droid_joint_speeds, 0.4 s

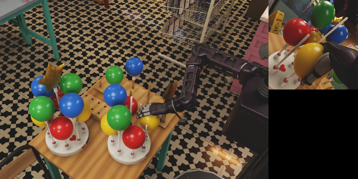R joints 79 21 -111 126 5 -70 90, 423 96 205, 34 18 -92, 73 57 38, 81, tips 12 -12 102, 18 102 97, 3 94 104, -11 91 102, -24 90 84. Torso joints 696. Base. Camera 110 759 1204, 35 -58 -74, -83 -56 4

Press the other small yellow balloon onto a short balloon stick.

[-0.02, 0.01, -0.01, -0.02, -0.03, 0.03, 0.00, 0.00, 0.000, 0.000, 0.000, 0.000, 0.000, 0.000, 0.000, 0.000, 0.000, 0.000, 0.000, 0.000, 0.000, 0.000, 0.000, -0.001, 0.000, 0.000, 0.000]
